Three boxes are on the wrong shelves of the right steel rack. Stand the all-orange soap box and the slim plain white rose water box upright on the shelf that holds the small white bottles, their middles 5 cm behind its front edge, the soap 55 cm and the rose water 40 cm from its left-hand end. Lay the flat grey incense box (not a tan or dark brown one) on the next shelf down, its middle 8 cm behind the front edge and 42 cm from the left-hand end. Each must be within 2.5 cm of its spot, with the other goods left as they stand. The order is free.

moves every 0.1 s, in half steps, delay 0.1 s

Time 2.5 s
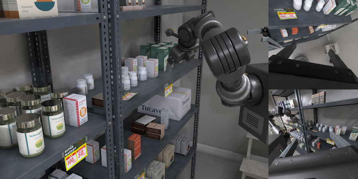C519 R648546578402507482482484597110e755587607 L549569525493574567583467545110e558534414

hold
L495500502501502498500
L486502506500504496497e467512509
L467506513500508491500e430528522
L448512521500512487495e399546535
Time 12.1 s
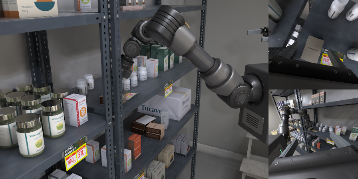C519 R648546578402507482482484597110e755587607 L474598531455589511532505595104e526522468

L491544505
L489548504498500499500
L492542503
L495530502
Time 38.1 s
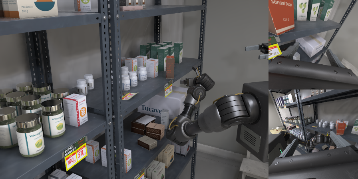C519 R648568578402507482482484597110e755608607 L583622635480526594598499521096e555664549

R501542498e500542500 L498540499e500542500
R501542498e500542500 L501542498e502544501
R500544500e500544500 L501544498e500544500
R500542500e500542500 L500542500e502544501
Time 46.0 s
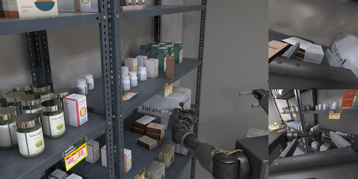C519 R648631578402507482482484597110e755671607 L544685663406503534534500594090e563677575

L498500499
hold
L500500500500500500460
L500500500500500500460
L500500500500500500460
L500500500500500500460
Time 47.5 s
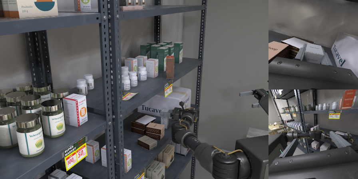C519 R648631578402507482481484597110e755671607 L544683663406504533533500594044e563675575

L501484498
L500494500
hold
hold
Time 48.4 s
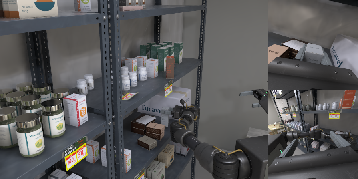C519 R648631578402507482481484597110e755671607 L546679662407504537537500593044e558675573

L546464464500528500500
L556456458500532500500
L561454452502536501500e443498470
L564452451502538501500e450500471
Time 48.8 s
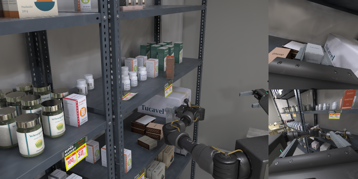C519 R648631578402507482481484597110e755671607 L556672654417504556556500583044e546675567

L561450452499536502500e461504475
L558446453499536502500
L549438455500534500500
L536430457500530500500
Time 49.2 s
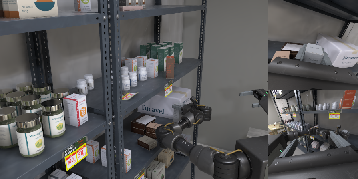C519 R648630578402507482481484597110e755671607 L568662644434503575575501566044e539678563

L520416459500524500500
L510406461502522501500
L502400463502520501500
L497396465502516501500
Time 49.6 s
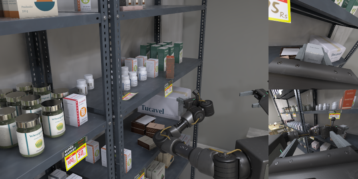C519 R648631578402507482481484597110e755671607 L572647637447504585585500553044e539683562

L492396465502514501500
L492396465502514501500e548496530
L489398468502512501500
L483394470502508501500
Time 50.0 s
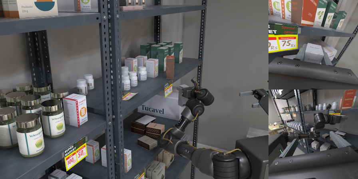C519 R648631578402507482481484597110e755671607 L570624629458504591591500542044e551685569

L480394473
L479394474
L476394477
L471396477
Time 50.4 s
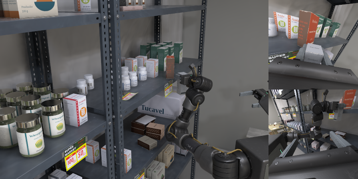C519 R648631578402507482482484597110e755671607 L567605624461503592592500539044e558675573

L467404475500498500500
L462416473500494500500
L450436469500490500500
L439454466502488501500
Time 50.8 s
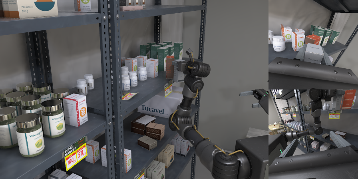C519 R648631578402507482482484597110e755671607 L559584619458504591591501542044e560655573

L427478463503484499500
L417494460501482498500
L412504457500480500500
L412508457500478500500
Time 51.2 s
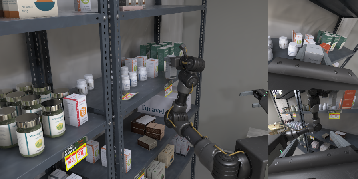C519 R648631578402507482481484597110e755671607 L543580611448503586586500552044e551653568

L412508457500478500500
L415506459500478500500
L427506463500482500500
L441504469500486500500
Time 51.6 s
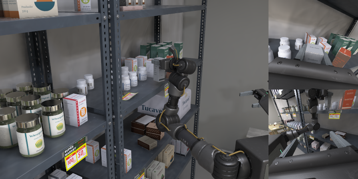C519 R648631578402507482481484597110e755671607 L526581603436503577577500564044e540655562

L459502478500490500500
L473502487500492500500
L487500494
hold
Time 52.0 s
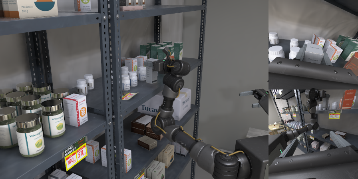C519 R648631578402507482482484597110e755671607 L518582599431503572572500569044e536655559

hold
hold
hold
L501506498
L500512500
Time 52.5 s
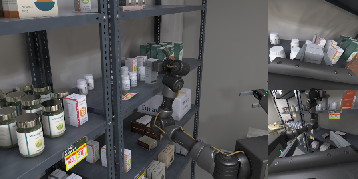C519 R648631578402507482481484597110e755671607 L518582599431503572572500569044e536655559

L500520500
L500522500
L500518500
L500510500
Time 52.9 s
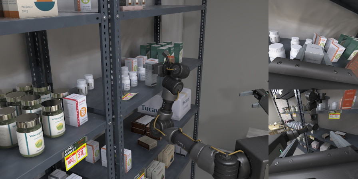C519 R648631578402507482481484597110e755671607 L518586599431503572572500569044e535659559

L500504500
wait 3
L500500500500500500531
hold
hold
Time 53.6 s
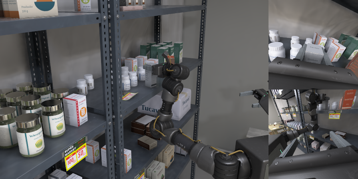C519 R648631578402507482481484597110e755671607 L518587599431503572572500569044e535660559

hold
hold
L501500498
L501496498
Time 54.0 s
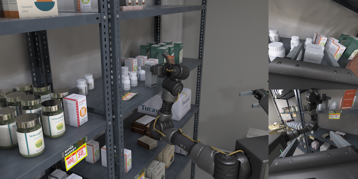C519 R648631578402507482482484597110e755671607 L518587599431503572572500569075e535660559

L504490497
L507476495
L510462489
L511454486
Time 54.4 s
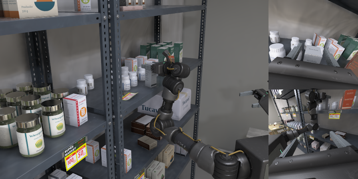C519 R648631578402507482482484597110e755671607 L519583598431503572572500569075e536656559

L514450485
L512456488
L508468493
L504484495
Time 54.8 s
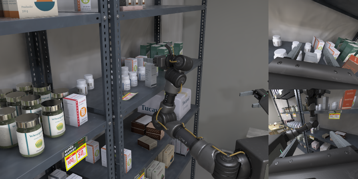C519 R648630578402507482482484597110e755671607 L521575596431503572572500569075e538648559

L501494498
hold
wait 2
L505500507500498500503
L515500516500496500510
